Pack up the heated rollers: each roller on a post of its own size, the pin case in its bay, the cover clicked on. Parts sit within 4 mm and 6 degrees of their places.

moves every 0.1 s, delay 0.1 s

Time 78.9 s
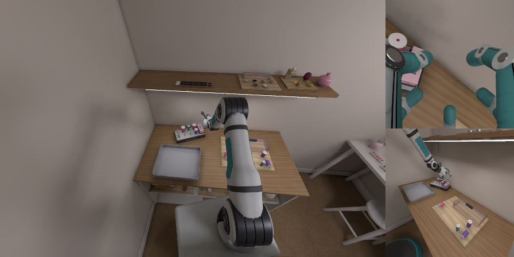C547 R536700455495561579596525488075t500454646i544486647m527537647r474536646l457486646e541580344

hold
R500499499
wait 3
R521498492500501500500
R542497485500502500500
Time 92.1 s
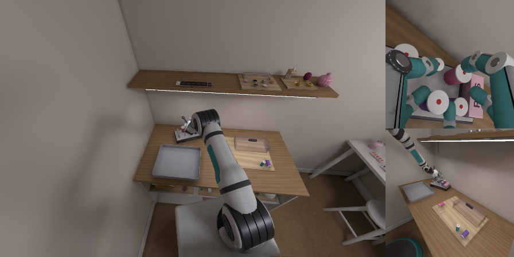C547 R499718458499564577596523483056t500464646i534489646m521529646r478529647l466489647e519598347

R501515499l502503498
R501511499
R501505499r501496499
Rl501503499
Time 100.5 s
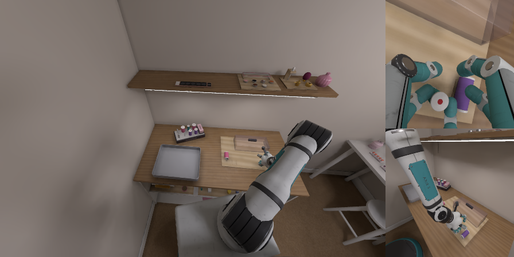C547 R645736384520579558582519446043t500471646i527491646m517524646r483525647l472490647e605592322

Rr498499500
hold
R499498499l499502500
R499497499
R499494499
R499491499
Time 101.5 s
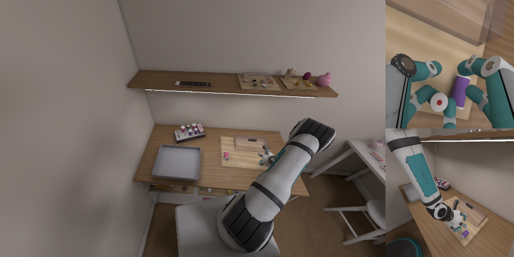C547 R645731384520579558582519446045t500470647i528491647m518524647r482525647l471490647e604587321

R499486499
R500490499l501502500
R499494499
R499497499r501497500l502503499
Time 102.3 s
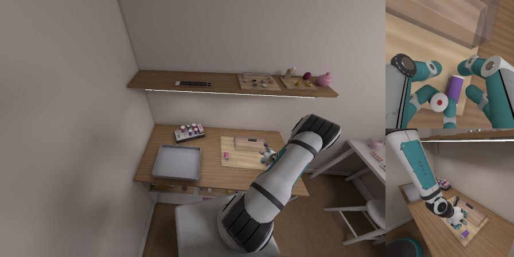C547 R645725384520579558582519446044t500470647i528491647m518524647r482525647l471491646e602582319

R498492500r500497499
R494485502
R486479507
R477476513500499500500
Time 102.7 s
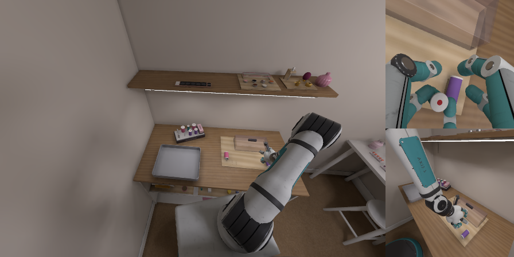C547 R645723384520579558582519446044t500470647i528491647m518524647r482525647l471491646e601580319

R467476519500498500500r500497499
R459478522500497500500
R456481524499496500500
R455483524499496500500
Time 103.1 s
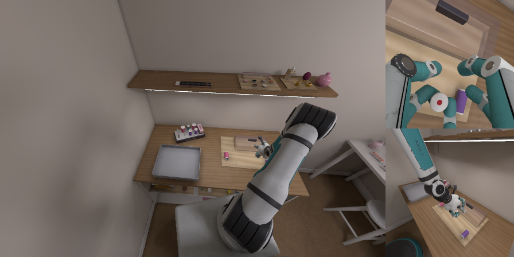C547 R631713392519579559583519448044t500470647i528491647m518524647r483524647l471491646e591571322

R454485524500497500500r500497499l502503500
R454486524500497500500
R453488523500496500500
R453488524500496500500l502503499
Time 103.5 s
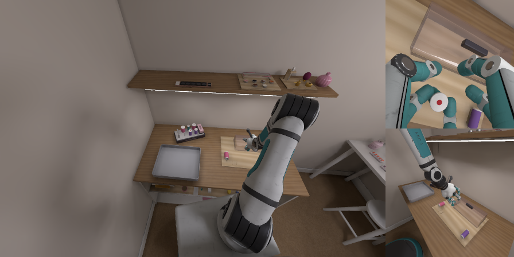C547 R612707403516580559586518452044t500470647i528491647m518524647r483524647l471491647e579566326

R453490523500496500500
R453490523500496500500
R452491523500496500500r499497499
R452492522500496500500
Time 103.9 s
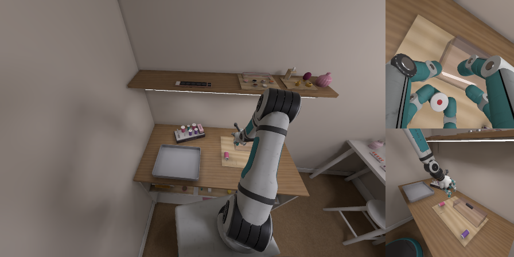C547 R591702413513580559589518457044t500470647i528491647m518524647r483524647l472491647e567563330

R452493521500496500500
R452493521499496500500
R451494521499496500500
R451495521500496500500
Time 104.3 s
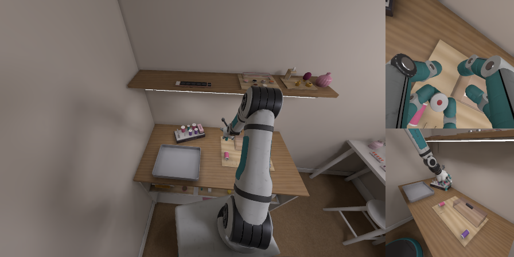C547 R571699423510580559591517462044t500470647i528491647m518524647r482524647l472491647e555563332

R455496518500497501500
R459496517500497501500l501503498
R463496515500497500500
R466497513500497500500
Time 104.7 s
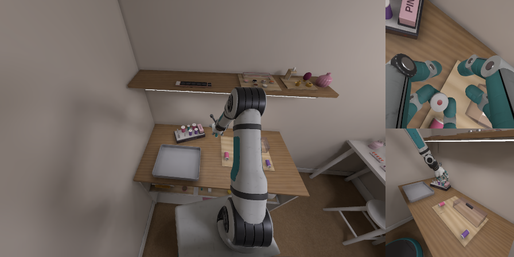C547 R551698432507581559593517466044t500470647i528491647m518524647r482524647l472491647e546565335

R469498512500497500500
R470498512
R470499511500498500500l501503500
R470499511500497500500
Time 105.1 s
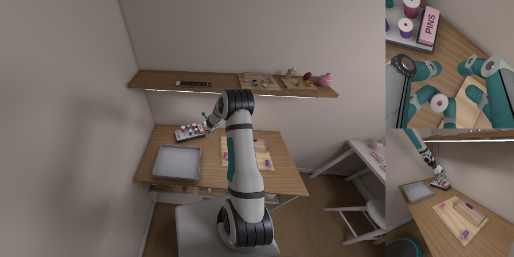C547 R537698438505580559594517470044t500470647i528491647m518524647r482524647l472491646e539568337

R469499512500497500500
R465499513499497500500l501503500
R461501513499497500500
R455502515500497500500
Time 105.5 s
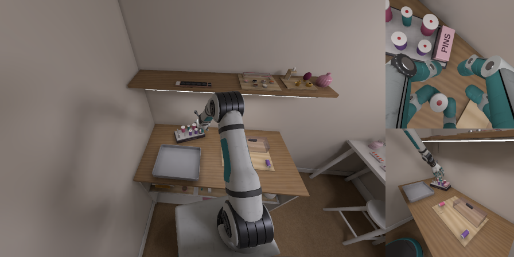C547 R523698443503581559595516473044t500470647i528491647m518524647r482524646l471491647e532571338

R451505515500496500500
R452507515500496500500
R452509515500496500500
R457513513500497500500l502503499
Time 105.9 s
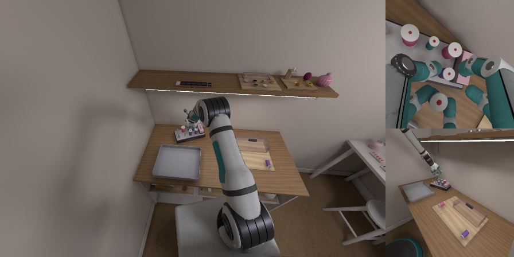C547 R505700449500581558596516478044t500470647i528491647m518524647r482524646l471491647e523580341

R465517510500498501500
R477518507r500497499
R489515503
R496509500
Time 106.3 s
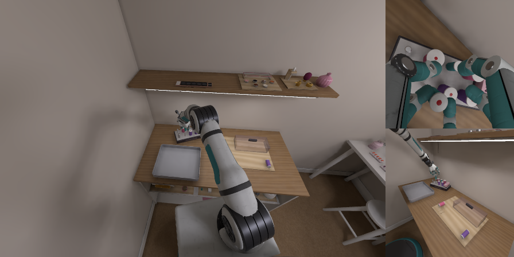C547 R487708455498582558597515481044t500470647i528491647m518524647r482524646l471491647e515592344

R500503499
hold
hold
hold
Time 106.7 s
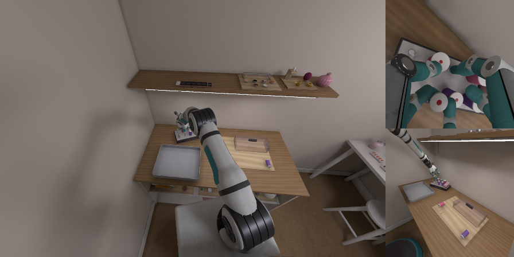C547 R485711455498581558597516481044t500470647i528491647m518524647r482524646l471491647e514595345

hold
R503499499l502503498
hold
R503499499r500497500l502503499
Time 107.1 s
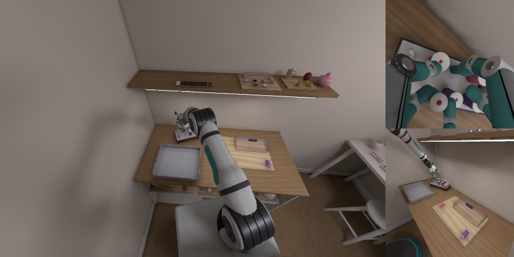C547 R485711455498581558597516481044t500470647i528491647m518524647r482524646l471491647e515595345

hold
hold
hold
R500503499499500497500
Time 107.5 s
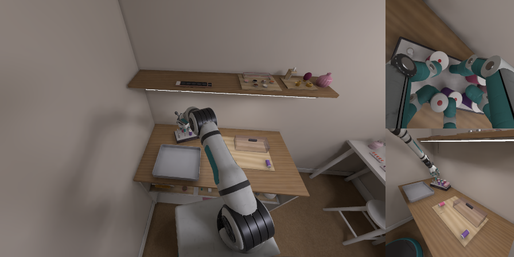C547 R486711455498581558597516481044t500470647i528491647m518524647r482525647l472491646e515595345

R499508499497500496500
R499509498497500497500
R501506499r501496499
R501505499
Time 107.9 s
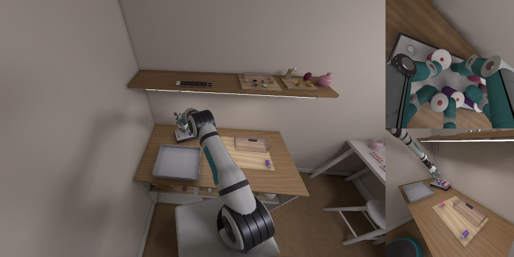C547 R485714455501583555598511481044t500470647i528491647m518524647r482525647l472491646e514598345

R502505499r501496498
R501509498r500496498l501503500
R501514498
R501518499
